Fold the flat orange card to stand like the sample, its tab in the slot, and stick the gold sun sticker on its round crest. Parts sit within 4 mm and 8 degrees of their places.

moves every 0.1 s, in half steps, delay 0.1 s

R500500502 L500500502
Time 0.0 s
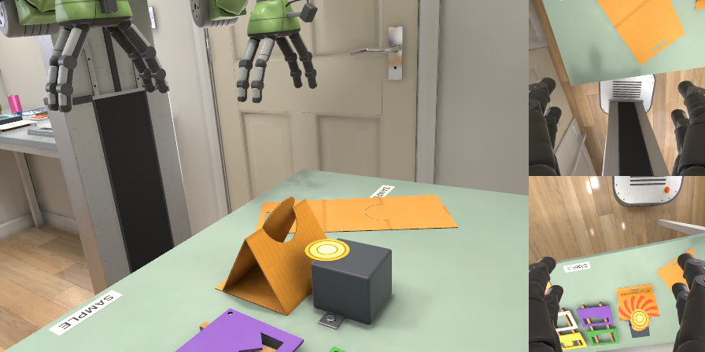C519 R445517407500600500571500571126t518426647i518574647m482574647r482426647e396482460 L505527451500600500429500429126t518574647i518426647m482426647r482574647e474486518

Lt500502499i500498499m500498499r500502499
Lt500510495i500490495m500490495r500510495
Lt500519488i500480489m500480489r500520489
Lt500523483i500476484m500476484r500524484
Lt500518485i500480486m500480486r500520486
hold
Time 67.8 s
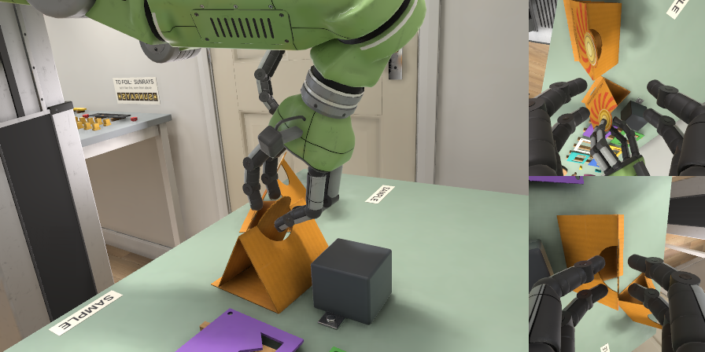C519 R501553374461587531433450554025t518480647i518520647m482521647r482480647e453481377 L512530418496597477599500485064t518540647i518460647m482460646r482540646e456500472

hold
R500492498498500498500
R505482497497500495500t500498499i500502499m500502500r500498500
R510468492495498493500t500492499i500507499m500507500r500492500
R514456489492496488500t500487500i500513500m500513500r500487500
R517446487487496483500t500484500i500517500m500516500r500483500
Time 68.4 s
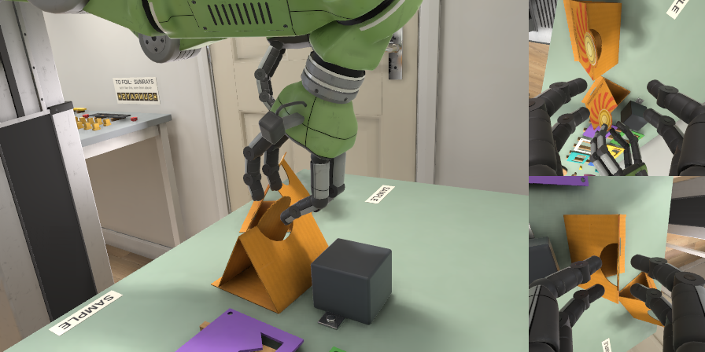C519 R502549373464589529430454555034t518475646i518525646m482525647r482475647e452480377 L512530418496597477599500485064t518540647i518460647m482460646r482540646e456500472

R514442489484498479500t500485500i500516500m500516500r500484500
R512438490481500474500
R510436492477500471500
R507444495481500474500
R505456497484500479500
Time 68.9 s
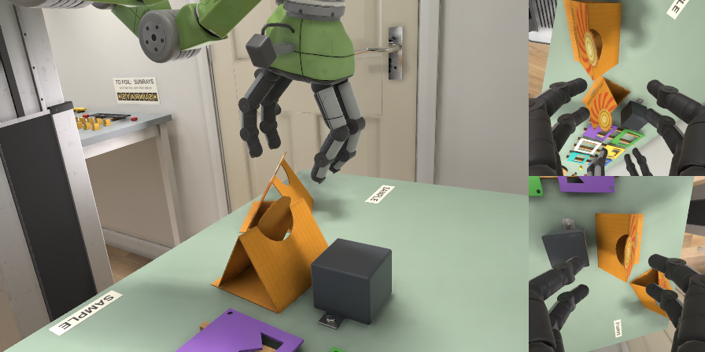C519 R507534369484598512422480560068t518457646i518542646m482542647r482458647e443478381 L512530418496597477599500485064t518540647i518460647m482460646r482540646e456500472

R505474497490500488500
R502488498
hold
hold
hold
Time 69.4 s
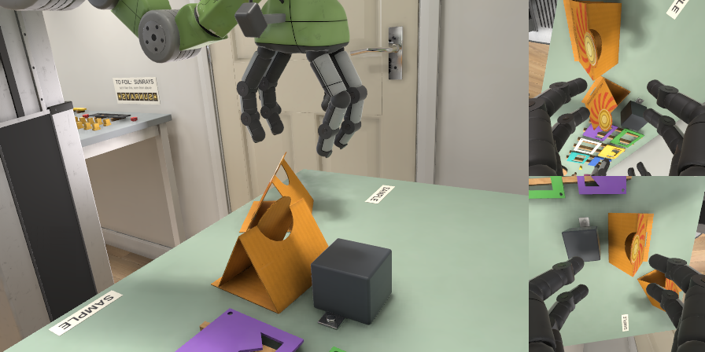C519 R508529369492599507421489561069t518457646i518543646m482543647r482457647e439478383 L513530418496597477599500485064t518540647i518460647m482460646r482540646e456500472

hold
hold
hold
hold
R498498502
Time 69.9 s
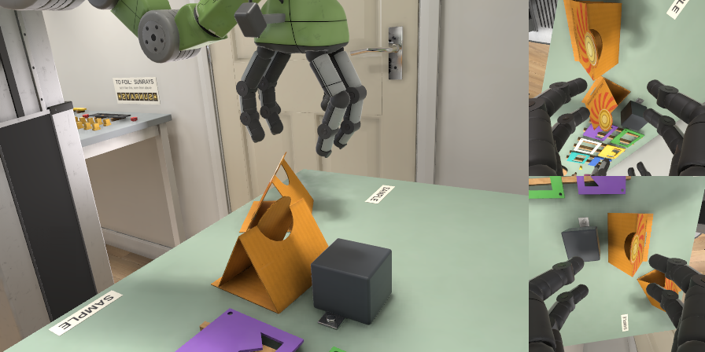C519 R508529369492599507421489561069t518457646i518543646m482543647r482457647e439478383 L512530418496597476599500485064t518540647i518460647m482460646r482540646e456500472

hold
hold
hold
hold
hold
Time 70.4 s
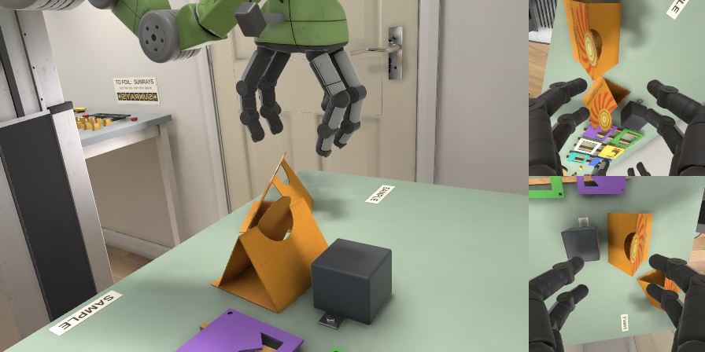C519 R508529369492599507421489561069t518457646i518543646m482543647r482457647e439478383 L512530418496597476599500485064t518540647i518460647m482460646r482540646e456500472

done
